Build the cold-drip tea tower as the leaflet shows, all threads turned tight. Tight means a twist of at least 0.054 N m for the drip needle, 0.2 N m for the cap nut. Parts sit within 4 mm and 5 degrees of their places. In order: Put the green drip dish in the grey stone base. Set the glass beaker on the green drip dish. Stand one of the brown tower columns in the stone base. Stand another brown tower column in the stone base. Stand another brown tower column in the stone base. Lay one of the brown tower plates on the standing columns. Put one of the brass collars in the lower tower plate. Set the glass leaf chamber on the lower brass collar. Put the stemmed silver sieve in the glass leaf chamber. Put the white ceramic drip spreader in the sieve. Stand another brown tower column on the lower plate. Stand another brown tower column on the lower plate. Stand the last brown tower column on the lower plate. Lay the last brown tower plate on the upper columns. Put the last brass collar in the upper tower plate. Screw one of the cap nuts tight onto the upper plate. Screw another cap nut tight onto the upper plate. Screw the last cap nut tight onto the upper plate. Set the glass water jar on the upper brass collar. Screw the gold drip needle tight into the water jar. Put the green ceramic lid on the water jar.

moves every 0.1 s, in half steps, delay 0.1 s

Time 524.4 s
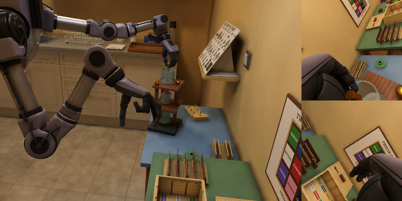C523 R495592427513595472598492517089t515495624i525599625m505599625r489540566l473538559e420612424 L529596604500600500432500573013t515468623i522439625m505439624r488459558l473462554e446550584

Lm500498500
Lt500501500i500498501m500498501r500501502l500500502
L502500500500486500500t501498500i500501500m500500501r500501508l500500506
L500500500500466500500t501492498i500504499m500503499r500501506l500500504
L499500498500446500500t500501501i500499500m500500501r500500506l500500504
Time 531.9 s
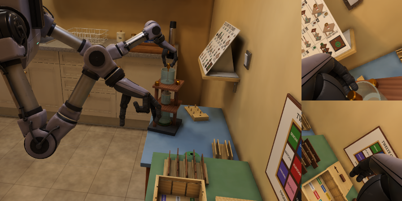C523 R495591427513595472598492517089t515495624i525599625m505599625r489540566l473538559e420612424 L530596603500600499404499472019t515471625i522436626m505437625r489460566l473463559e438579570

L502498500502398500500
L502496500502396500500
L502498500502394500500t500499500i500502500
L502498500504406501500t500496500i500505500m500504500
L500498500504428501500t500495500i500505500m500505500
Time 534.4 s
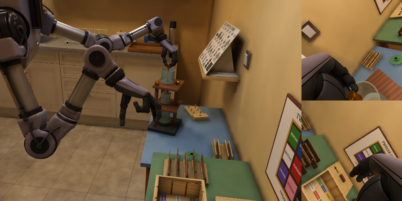C523 R495591427513595472598492517089t515495624i525599625m505599625r489540566l473538559e420612424 L529596604500600501408500540015t515469624i522439625m505439624r488459558l473463553e441568581

L500498498500394500500
L502498500500394500500i500499500r500500502l500500501
L502498500500396500500m500500501r500501505l500500504
L502498500502394500500m500499501r500501506l500500504
L502496500502394500500r500501505l500500504
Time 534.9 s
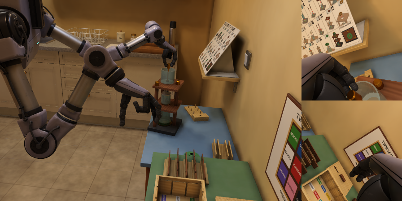C523 R495591427513595472598492517089t515495624i525599625m505599625r489540566l473538559e420612424 L529596604500600499415499448018t515470624i522437625m505437625r489460561l473463556e439580566

L502496500502396500500r500500503
L502496500504400501500t500499500i500502500m500502500r500500502l500500502
L500496500504416501500t500496500i500505500m500505500
L500496500502440500500
L500498500502486500500t500496500
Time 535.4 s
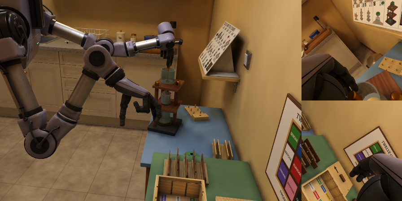C523 R495591427513595472598492517089t515495624i525599625m505599625r489540566l473538559e420612424 L530595604501600500483500401014t515468624i522439626m505440625r489460566l473463559e448566557

L500500500500534502500t502486496i499507498m500506497r500500499l500500499
L499502498500572502500t504472488i499513494m500512493r500500497l500500497
L500502500500594500500t504470486i499516493m500514492
L498502500500602498500t503474489i499514494m500512494r500500497l500500497
L498502500500606500500t503474489i499516494m500514494r500500497l500500498
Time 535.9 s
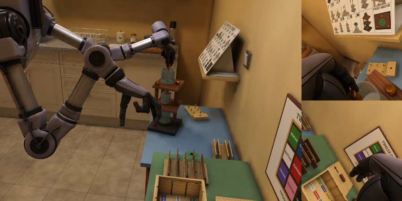C523 R495591427513595472598492517089t515495624i525599625m505599625r489540566l473538559e420612424 L530596603500600500439500421009t515465624i522441625m505441624r489460563l473463557e444574559

L500502500500606500500l500500498
L500504500498604500500t502475490i499515495m500513495r500500497l500500498
L500504500498604500500t502477491i499513496m500511495r500499497l500499498
L500504500498606501500t502479492i499512496l500499498
L498506500498604501500t501482493i499510496m500509496r500499498l500499498
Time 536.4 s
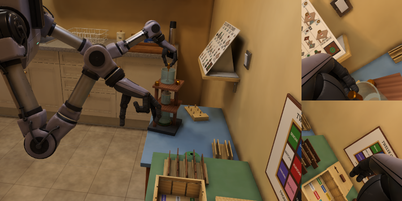C523 R495592427513595472598492517089t515495624i525599625m505599625r489540566l473538559e420612424 L530595604500600501400500505009t515466624i521441625m505442625r488459559l473462553e438578572

L498506500498598501500t501487496i499507498m500506498
L498506500498582501500t500495498i500502499m500502499r500501500l500500501
L500506500496562501500t500499500i500499500m500499500r500501501
L498506500498538500500t500499500i500499500m500499500
L499502498498516500500t500499500i500499500m500498500
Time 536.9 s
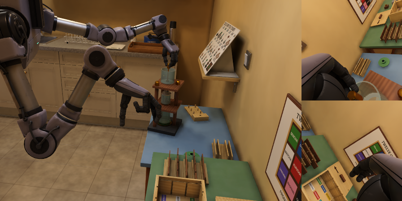C523 R495592427513595472598492517089t515495624i525599625m505599625r489540566l473538559e420612424 L530596604500600500430500571012t515468624i522440625m505442625r489460558l473462553e445556583

Lt500500499i500499500m500498500
Lt500502499i500497500m500496500
Lt500504499i500496500m500496500
Lt500502500i500498500m500499500
L500500500500486500500t500500501i500499500m500499500r500500501l500501501
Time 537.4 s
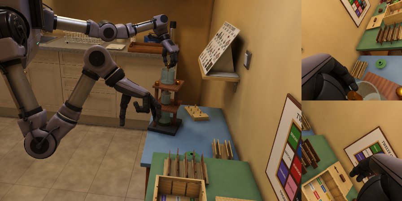C523 R495591427513595472598492517089t515495624i525599625m505599625r489540566l473538559e420612424 L530596603500600500432500573019t515471624i522436625m505437625r489460558l473462553e446551584

L498500500500468500500r500500504l500501503
L496502499500446502500r500500505l500501504
L500500500500422500500t500499500r500500505l500500504
L500498500500402500500r500500504l500500503
L498498500500396500500
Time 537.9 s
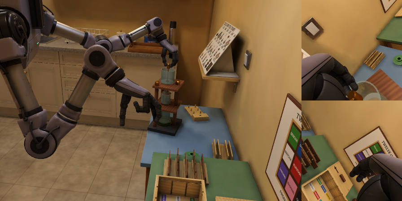C523 R495591427513595472598492517089t515495624i525599625m505599625r489540566l473538559e420612424 L529596604500600500406500535019t515470625i522436625m505436625r489460564l473463558e441569581

L500498500500396500500
L502498500502394500500
L502500500502396500500
L502498499502394500500
L502498500502396500500
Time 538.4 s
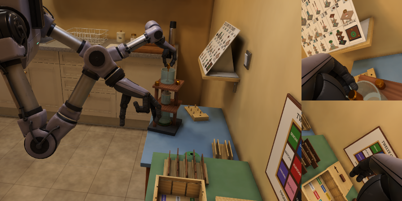C523 R495591427513595472598492517089t515495624i525599625m505599625r489540566l473538559e420612424 L529596604500600499418499442019t515470624i522436625m505436625r489460566l473463559e439580565

L502498500501398502500
L502498500503402503500t500497500i500503500m500502500
L502498500504422501500t500495500i500505500m500504500
L500498500502452500500t500495500i500505500
L498500500501504502500t500497499i500501499m500500499
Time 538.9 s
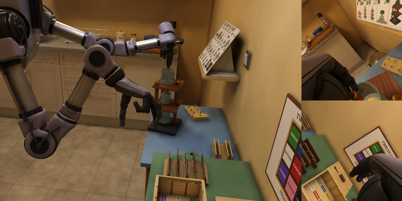C523 R495591427513595472598492517089t515495624i525599625m505599625r489540566l473538559e420612424 L530595604501600500487500401014t515468625i522439626m505439625r489460566l473463559e448565557

L500502500501548502500t502486495i500506497m500504497r500500499l500500499
L500504500500580500500t503475490i499512495m500509495r500500497l500500498
L498502500500598500500t504468484i499518493m500514493l500500497
L498502501500604500500t505464481i498521491m500517492r500500497
L500502500500602500500t505464480i498521491r500500497l500500498
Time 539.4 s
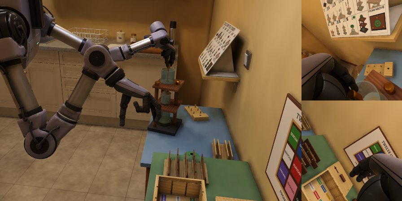C523 R495592427513595472598492517089t515495624i525599625m505599625r489540566l473538559e420612424 L529596603500600500434500425009t515464623i522440625m505440623r489460563l473463557e443576559

L500502500498604500500l500500498
L498504500498606500500t505466482i498520492r500500497l500500498
L498504500498604501500t505468484i498519492m500516492r500499497l500499498
L500506498498604501500t504471486i499518493m500515493l500499498
L500506500498604501500t504473488i499516494m500513494r500499498l500499498
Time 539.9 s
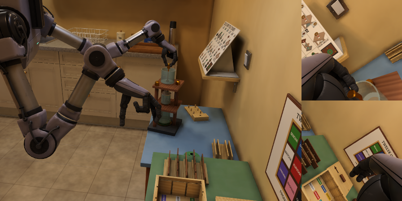C523 R495592427513595472598492517089t515495624i525599625m505599625r489540566l473538559e420612424 L529596604500600501401500511009t515464623i522440625m505440624r488459558l473462554e438578574

L496506499498594501500t502483494i499510497m500508497r500500499l500500499
L496506499496578501500t500497499i500502499m500501499r500500501l500500501
L499506498496550501500t499500500i500499500m500499500r500501501
L499506496498504501500m500498500
L499504496500464500500t499499499i500499500
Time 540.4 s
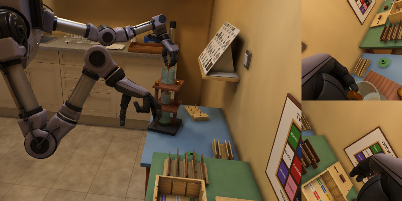C523 R495592427513595472598492517089t515495624i525599625m505599625r489540566l473538559e420612424 L529596604500600500428500569012t515467624i522439625m505440624r488459558l473462553e445556583

L499504498500428500500t500499499i500499500m500498500
L500500498500406500500t501500499i500498500m500498500
L500498498500396500500
L500496498500394500500
L500496500500392500500m500501500
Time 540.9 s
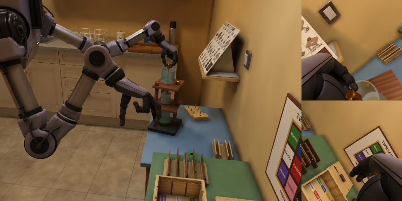C523 R495591427513595472598492517089t515495624i525599625m505599625r489540566l473538559e420612424 L529596604500600500400500504015t515467623i522437625m505437624r489460558l473462554e438576576

L502496500500392498500t500503501m500498501r500500508l500501506
L502498499500394500500t500500501
L502496499502394500500t501494499i500504499m500501500r500500504l500500503
L502494500502394500500t502487496i499507498m500505498r500500497l500500498
L502496500502398500500t500502501i500499501m500500501r500500501l500500501
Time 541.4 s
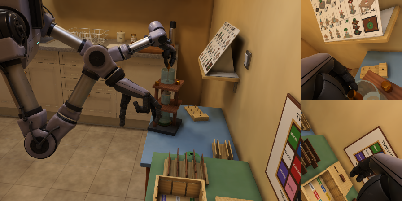C523 R495591427513595472598492517089t515495624i525599625m505599625r489540566l473538559e420612424 L529596603500600499440499420014t515466623i522438625m505437624r489460565l473462558e442577561

L500496502504414501500
L500496500504438501500t502489497i500506498m500504499r500500502l500500501
L500498500502486500500t503470487i499516494m500514494r500500497l500500498
L500500500500536500500t505461479i498522491m500520490r500500497
L498500500500572500500m500517491r500500497l500500497
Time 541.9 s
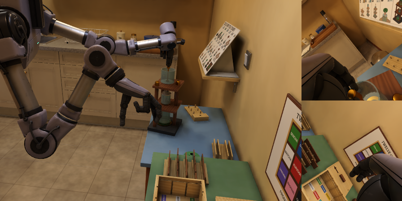C523 R495591427513595472598492517089t515495624i525599625m505599625r489540566l473538559e420612424 L530596603500600500483500401009t515463623i522438625m505439624r489460564l473463558e449563557

L500500500500594500500t505468483i498519492m500516492r500500497
L500502502500604500500t506465480i498521491m500518491l500500498
L500502502498604500500t506466482m500517492r500500497l500500498
L498502500498604500500t505468483i498520492m500516492r500499497l500500498
L499504498498604500500t505469485i498519493m500515493l500499498
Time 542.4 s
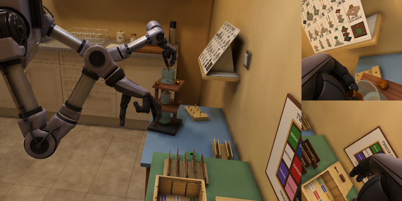C523 R495591427513595472598492517089t515495624i525599625m505599625r489540566l473538559e420612424 L529596604499600500419500441008t515462623i522439625m505439624r489460560l473463555e440579563

L500504498498606500500t505471485i499518493m500514493r500499498l500499498
L500504500498606501500t504472487i499517494m500514494r500499498l500499498
L498506500498604501500t504474488i499516494m500513494
L498506500496602501500t502480492i499512496m500509496
L499506498496584501500t501493498i500504499m500503499r500500501
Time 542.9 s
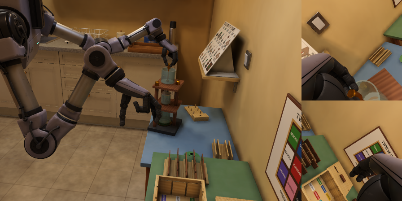C523 R495592427513595472598492517089t515495624i525599625m505599625r489540566l473538559e420612424 L529596604500600502406499533009t515463623i522438625m505440624r488458556l473461552e440572579

L499506498498562501500t499500500i500499500m500499500l500500501
L497506495498536500500t499500500
Lt498500499m500498500
Lt499500499i500499500m500498500
L500500500t500501499i500497500m500497500
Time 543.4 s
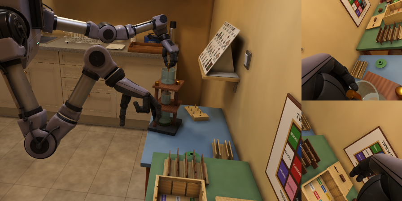C523 R495592427513595472598492517089t515495624i525599625m505599625r489540566l473538559e420612424 L529596603501600500432500573013t515466624i522437625m505438624r488458557l473461553e446553584

Li500498500m500497500
Li500499500
Li500501500m500501500
L500500500500496500500t500503501m500501501r500502509l500501507
L502498500500486500500t500499500i500502499m500500501r500502508
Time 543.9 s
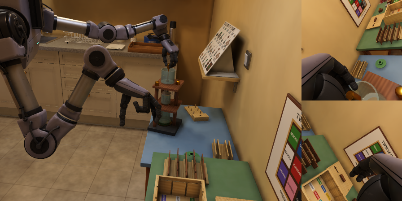C523 R495591427513595472598492517089t515495624i525599625m505599625r489540566l473538559e420612424 L529596604501600500432500573017t515468623i522435625m505436624r488458557l473462553e446552584

L500498498500476502500t500503501i500499500l500501505
L500498498500472500500t500502501i500499500r500500502
L500500500500468500500
L500500500500460500500
L502498500500452500500
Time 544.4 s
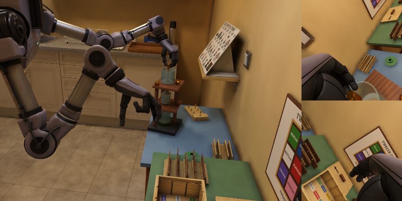C523 R495591427513595472598492517089t515495624i525599625m505599625r489540566l473538559e420612424 L529596603500600500418500557020t515471624i522435625m505435625r489460566l473463559e442564582

L500500500500450500500
L500498500500452500500
L500500498500460500500
L502498500500468500500
L502498500500472500500
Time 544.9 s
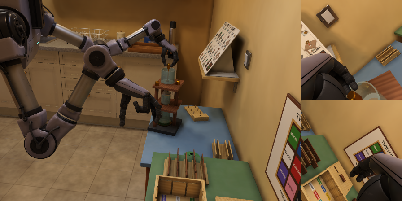C523 R495591427513595472598492517089t515495624i525599625m505599625r489540566l473538559e420612424 L530595603500600500401500515021t515471625i522435625m505435625r489460566l473463559e439575577

L500498500502478500500
L500500500502488500500
hold
hold
L500500500500500500500t500496500i500502500m500502500
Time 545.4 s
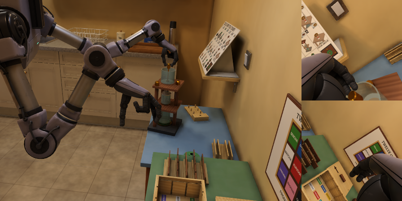C523 R495591427513595472598492517089t515495624i525599625m505599625r489540566l473538559e420612424 L530595604500600500400500502021t515471625i522435625m505435625r489460566l473463559e438577574

Lt500494500i500504500m500505500
hold
Li500504500m500505500
Lt500500499i500504500m500501500
Lt501495498i500501499m500502499
Lt502478492i499508497m500509496r500499498l500499499
Lt505464484i499515494m500516492r500500497l500500497
